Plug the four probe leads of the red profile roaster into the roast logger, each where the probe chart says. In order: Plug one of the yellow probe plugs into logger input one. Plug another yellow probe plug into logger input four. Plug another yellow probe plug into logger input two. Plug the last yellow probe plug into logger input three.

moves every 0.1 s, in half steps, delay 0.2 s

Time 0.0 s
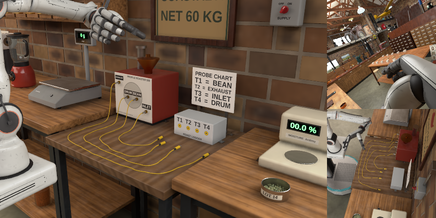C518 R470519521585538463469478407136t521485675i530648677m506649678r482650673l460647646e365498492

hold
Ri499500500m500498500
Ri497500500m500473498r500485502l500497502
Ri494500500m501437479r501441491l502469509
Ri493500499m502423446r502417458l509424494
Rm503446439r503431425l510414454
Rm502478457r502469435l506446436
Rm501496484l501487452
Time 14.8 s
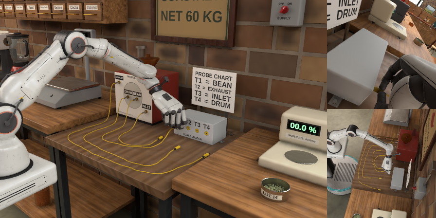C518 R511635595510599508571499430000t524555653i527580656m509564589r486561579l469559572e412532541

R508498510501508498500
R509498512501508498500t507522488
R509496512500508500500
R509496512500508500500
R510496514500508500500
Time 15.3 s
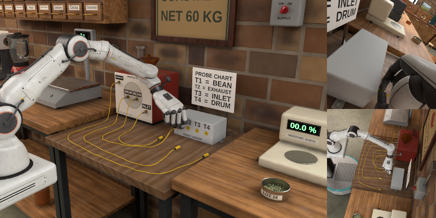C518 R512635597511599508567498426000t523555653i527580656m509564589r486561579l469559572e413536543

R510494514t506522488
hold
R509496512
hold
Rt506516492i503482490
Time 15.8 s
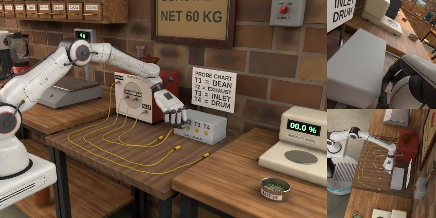C518 R513635598511599507563499422000t520555653i527580657m509564589r486561579l469559572e415540545

R505496508t502506498i501493497
R502496504t501499500i501500500
R501496503t501498500i501501500
R497498498t501498500i500502500
R493494496t500497500i500502499
R494486494t500497500i500503500
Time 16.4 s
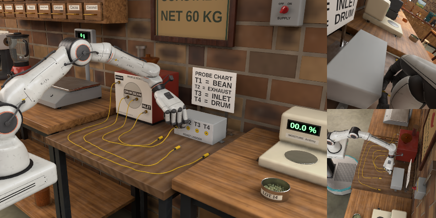C518 R513635599511599507563499423000t520555653i527582657m509564589r486561579l469559572e415540545

R493476489
R489466479t502498500m500499504r500499502l500499502
R487464457502498497500t503498501i499500500m500499508r500495505l500499505
R487474433505496496500t503498501m500499508r500499507l501498504
R488488417510492492500t502499501m500500509r500499505l501498507
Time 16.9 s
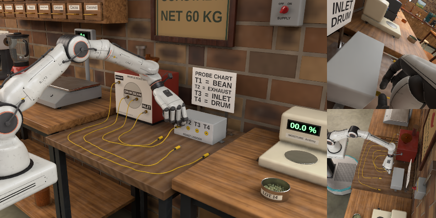C518 R512630596511599507563499423002t520551653i527585657m509564590r486561580l469559573e413535542

R488498413513488487500m500499508r500500503l501498506
R485504406514486485500t501500500m500498506r500501505l500500504
R486506397515484483500m500500503r500501505l501500502
R487516403515484483500m500500502r500500503l501500502
R490528418513488487500r500499502
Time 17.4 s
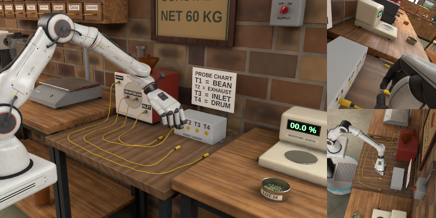C518 R509628575519596518570499429003t524549654i526585657m509562603r486558588l469556582e403515525

R493536444510492492500r500499502l500499502
R499540476
R500532496r500499501
Rr500499501
Rl501500500
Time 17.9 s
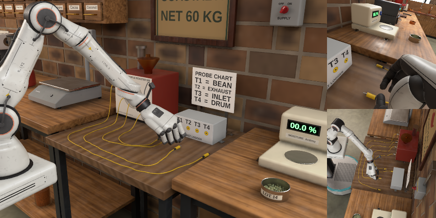C518 R508635558526591531578499437003t524549654i526585657m509561605r486558593l469555585e399509514

hold
hold
R507510504488500509500
R514520511477500519500
R516526517472500523500
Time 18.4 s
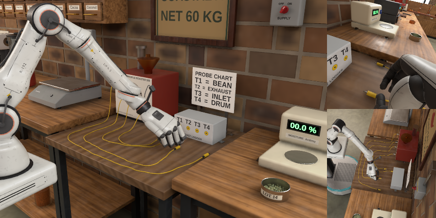C518 R508637558526592530577499436003t524549654i526585657m509561605r486557594l470555585e401510515

R511524516475500522500
R505522510484500514500
R501518503
R497512498
R498508499
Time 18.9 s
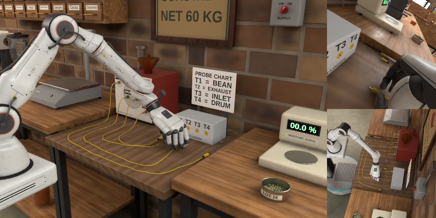C518 R511644561510599510577499436003t524549654i526585657m509561605r486557594l470555585e409519523

R498504499
hold
hold
R499500497t500503500i500496500
Rt500504500i500495500
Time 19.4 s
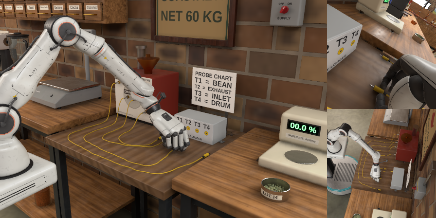C518 R510646561510599510577499436002t524549654i526585657m509561605r486557594l470555585e410519524

R498500499t500504500i500495500
Rt500499500i500499499
Rt502508496i502490495m500500498r500500497l500501498
Rt503517491i504482490m500499495r500500496l501500496
Rt504523488i505478487r500500496l501501496
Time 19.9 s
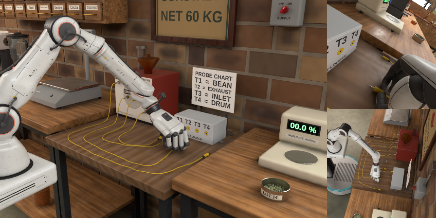C518 R510646560510599510577499436000t524552655i526581657m509561605r486557594l470555585e410519524

Rt503522488i502480487m500500495r500500496l501501496
R498494499t504523488i501479487m500500495r500500496l501501496
R498482499r500500496
R501466498m500500496r499501496l500501497
R506450499500502500500m500500496r499501496l500501497
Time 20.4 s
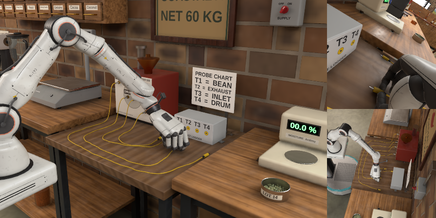C518 R510646561510599510577499436000t524554653i527578655m509561598r486557588l470557579e410519524

R515442498499504502500
R543444496499506502500m500501496r500501497l500501497
R567458495499506502500
R576482495499506502500
R565502498498506499500m500502498r499502498l500501499
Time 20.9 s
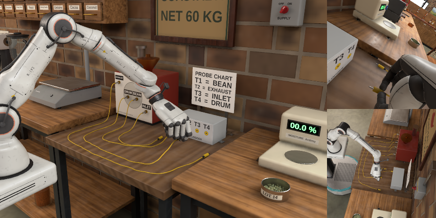C518 R515634560510599509575499434000t524554654i526578656m509561592r486558582l470558574e409517521

R544518501
R521520504
R508512503501500498500
R500502500
hold
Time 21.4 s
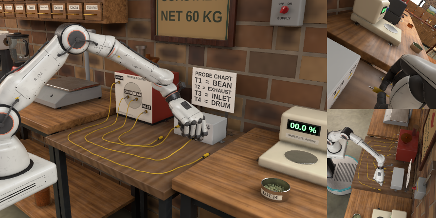C518 R530635560509599508573499431000t524554654i526578656m509564589r485560580l469560573e418526524

hold
hold
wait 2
R497498501
hold
hold
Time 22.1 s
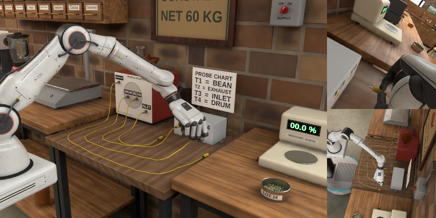C518 R530635560509599508573499431000t524554654i526578656m509564589r485560580l469560573e418526524

R511498509500504500500
R522496521500508500500
R527498529
R524498529
R519498526
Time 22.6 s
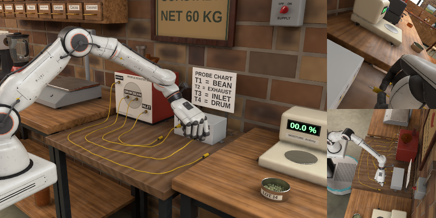C518 R533635563510599508571499429000t524554654i526578656m509564589r485560580l469560573e420530526

R515498521
R512498515
R508496510
R506498509
R506498509501500498500
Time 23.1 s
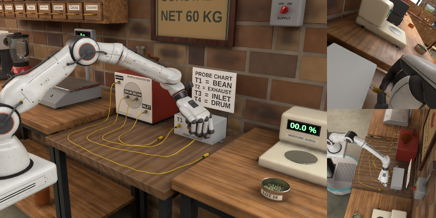C518 R538635569509599508570499429000t524554654i526578656m509564589r485560580l469560573e424537530

hold
hold
hold
R502496504
R505496510500502500500
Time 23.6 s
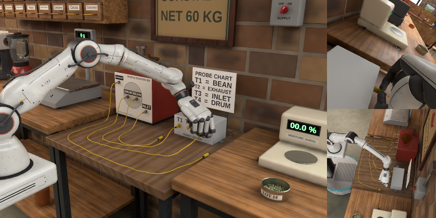C518 R539635571510599508570499429000t524554653i526578656m509564589r485560580l469560573e425539531

R507498511500506500500
R505498510500508500500
R508496514501508498500
R509494515498508499500
R509494515498508499500t507523487r500502499
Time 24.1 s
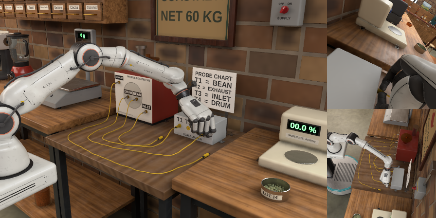C518 R541635572510599508567499425000t522554653i526579656m509564589r485560580l469560573e427542533

R508496514500506500500
R508494514t506522488
hold
hold
hold
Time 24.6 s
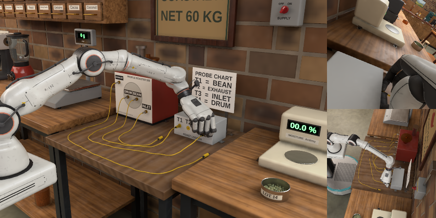C518 R542635574511599507562499422000t520555653i526579656m509564589r486561579l469560572e429547535

R502494508500500500500t506517491i503483490
R500494507t502506497i501494497
R500494504t500499500i498501500
R496494502t501498500
R492494497t501497500i499501500
R492488495t500497500i499502499
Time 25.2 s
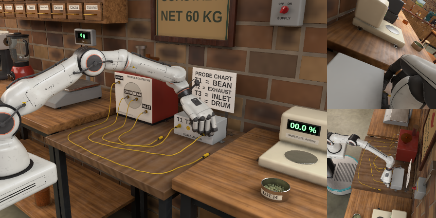C518 R542635574511599507562499422000t519554653i527580657m509564589r486561579l469560572e428547535

R493482493t501494500i499506499m500499503r500499502l500499502
R491476492t503489501i498512499m500499508l500500504
R490474486t503484503i498515500m500497510r500497508l500498505
R488470478t501483506i497516504m499499510r500498505l502497508
R482472468503496495500t497484513i497516514m499500508r500498509
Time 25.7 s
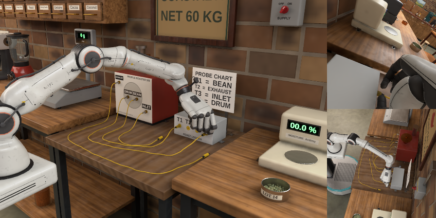C518 R541631573511599507562499422011t521544654i525590656m509562594r486560581l468559575e427544534

R479476458508494491500t498490512i498510513r500499507l501500504
R474482446514492490500t497495508i499505508m500500503r500499506l500500503
R473488441515492488500t501498503
R471492440515492488500m500500501
R471494440515490488500t501500500l501499501
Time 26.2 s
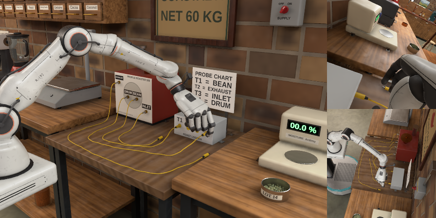C518 R536625562517597515566500425039t519525669i521609670m509562605r486557593l469556583e419528525

R474498444515490488500t501499500
R480504450514492490500
R488512459509496494500
R495516466506498494500
R503518480504498498500
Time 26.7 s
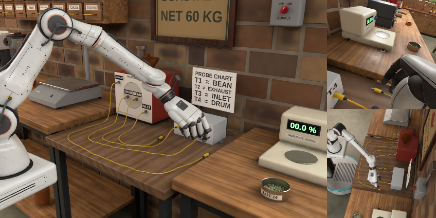C518 R531625549526592529572502431040t521524670i521609671m509562605r486557594l470555585e409513512

R505516489
R502508497
hold
R498498499
R498498499
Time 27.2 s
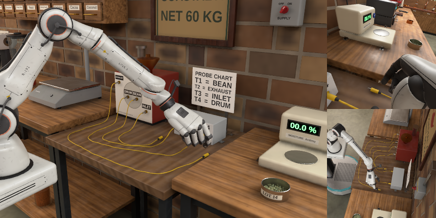C518 R531629545527591532573502432040t521524670i521609671m509562605r486557594l470555585e409513510

R500502500
R506518501
R513536506
R514540508
R509536508
R506528506
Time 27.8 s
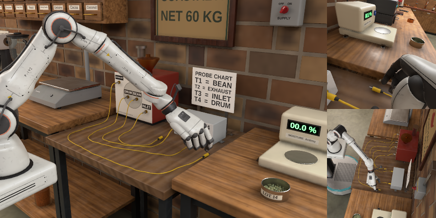C518 R534635546526591532573503432040t521524670i521609671m509562605r486557594l470555585e412516511

R502522504
R498514503
R496508502
R490502505
R484500511
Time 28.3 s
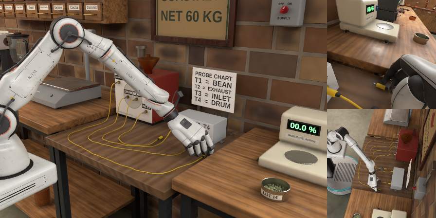C518 R535642548527591532573502432040t521524670i521609671m509562605r486557594l470555585e417520513

R482500514
R482500514
R483500513500500500500
R484500511
R489500507
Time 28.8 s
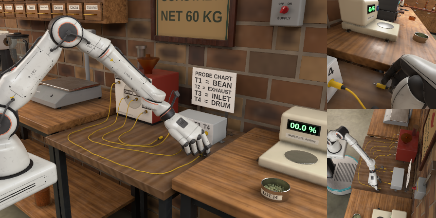C518 R532642551527591531573502432040t522524670i521610671m509562605r486557594l470555585e416519515

Ri500499500
hold
hold
R502494497495498504500t500505492i501494490
R503490495490494508500t502511485i502488486
R506490494486492510500t502511487i502489489
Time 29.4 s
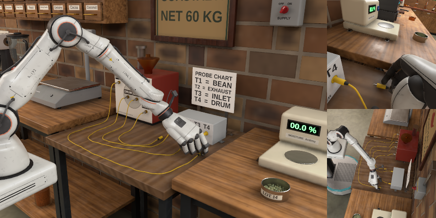C518 R530642552527591531573502432040t522524669i521610671m509562605r486557594l470555585e415519516

R507492493485492509500t502509493i502490495
R507496493485490509500t501507498i501491499
R507500493485490509500i502489500
R507502493485492509500i501495500
R506502494486494508500t501505500i501495500
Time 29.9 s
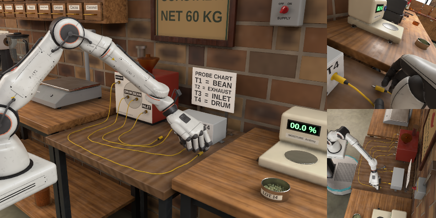C518 R531641550517596521578500437017t524539655i524593657m509562605r486557594l470555585e416521516

R504506493490496505500t500498500i500499499
R504506493493496503500t501503498i501492497m500500498r500501498l500501498
R504506493t500501500i500498500m500500501r500501500l500501500
R501508494t500505501m500500501r500500501l500500501
R500506496t500505501
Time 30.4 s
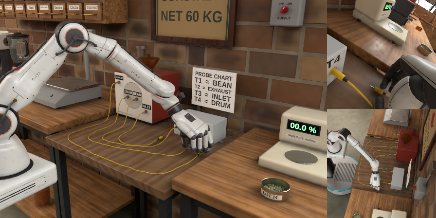C518 R533643548510599511581498442010t524542654i526585656m509562605r486557593l470555584e420524518

R500506496t500504499i500496499m500501500r500500499l501500500
R499510497m500500497r500500497l501500497
R499508497t500501500i500501500m500501500r499500500l501500500
R499506497500500500500m500500501r500500501l500500501
R498506499i499503501
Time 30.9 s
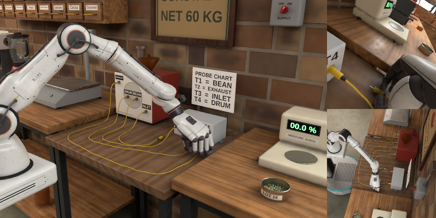C518 R534645547509599510581498442002t525548654i526581656m509562604r486557593l470556584e421525518

hold
hold
Rt499503501i500498500
Rt500505500i501495500
R497502498
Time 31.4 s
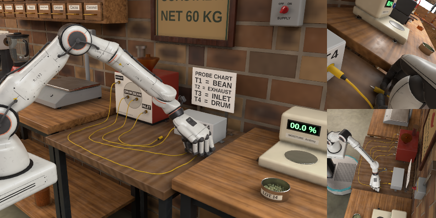C518 R534646547509599510581498442003t525549654i525584656m509562605r486557594l470556585e422526518

Rt500504500i500499500
Rt501507497i501492496m500500498r500500498l500500498
Rt502516492i503484491m500500496r500500496l501500496
Rt503523487i505477486m500500495r500500496
R498500499m500500495r500500496l501501496
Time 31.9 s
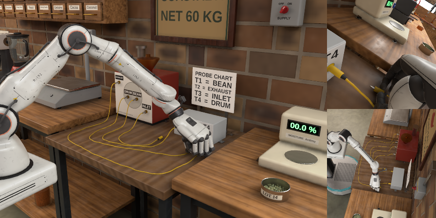C518 R534646547509599510581498442000t525553654i526581656m509562604r486557593l469556584e421526518

R498498499i504478487m500500496r500500496l501501496
R498488499m500500496r500500496
R498474499t503523488m500500496r500501496l500501497
R496456502m500500496r500501496l500501497
R490444508501502503500i504478486m500500496r499501496l500501497
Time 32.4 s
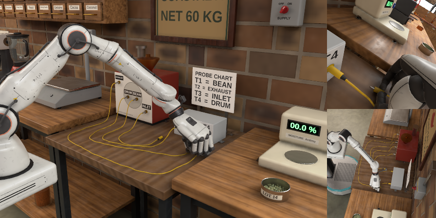C518 R534645547509599510581498442000t524554654i527579656m509562596r486557586l470557578e421526518

R477442526503506507500i504477486m500500496r499501496l500501497
R461450544506508509500
R449470560507508511500t504523487m500501497r500502498l500501498
R442486567508510514500
R438494570508510514500
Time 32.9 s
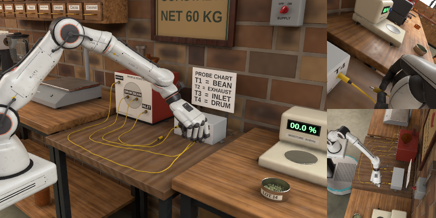C518 R528632554505599513579504438000t524554654i527579656m509562591r486558581l469559573e416520517

R442496567507508511500m500501500r499502499
R448502562505506510500
R458510552505506510500
R475518536
R489522521
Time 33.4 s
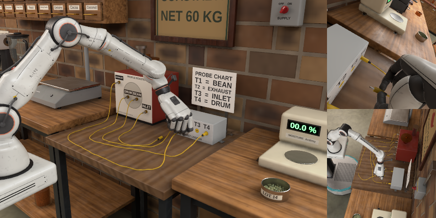C518 R512632572497598519572515433000t524554654i527579656m509564589r485561579l469559572e411520523

R497516508
hold
hold
hold
R513496510500502500500
